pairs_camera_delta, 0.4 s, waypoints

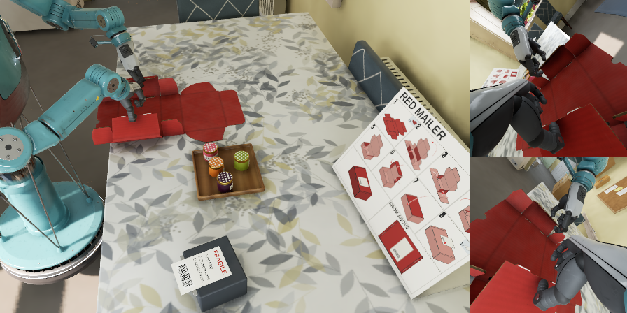R -301 -138 1181, 21 69 69, 14 -72 68, 29, tips 16 16 107, 16 77 108, 6 44 74. L -330 -253 1294, 19 63 76, -47 -61 63, 29, tips 16 -17 107, 16 -77 108, 6 -44 75. Base. Camera 831, -1 -70 -71

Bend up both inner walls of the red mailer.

R: position x=+4 y=+16 z=-10 rotation rx=-1.5 ry=+0.1 rz=+0.2 grip=-1 thumb thumb_x=+0 thumb_y=+1 thumb_z=-1 index index_x=+0 index_y=+0 index_z=+0 middle middle_x=+0 middle_y=+0 middle_z=+0 | L: position x=-3 y=-10 z=+16 rotation rx=+0.8 ry=-0.3 rz=+0.4 thumb thumb_x=+0 thumb_y=+0 thumb_z=+0 index index_x=+0 index_y=-1 index_z=+0 middle middle_x=+0 middle_y=+0 middle_z=+0 | base forward=+0 left=+0 turn_left=+0.0
